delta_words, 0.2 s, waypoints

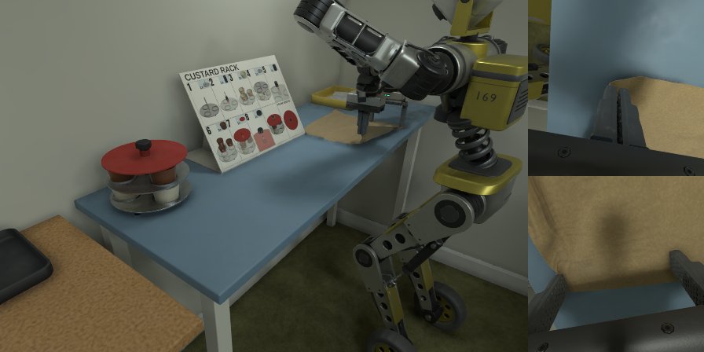R 477 448 1318, 3 100 -2, -79 4 61, 108. L 321 404 1095, 1 100 0, -79 1 61, 2. Base. Camera 463, 0 46 89, 100 0 0

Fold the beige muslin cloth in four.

R right 3 up 2 near 2 ccw 1 close 3 L down 1 open 3 B500500500
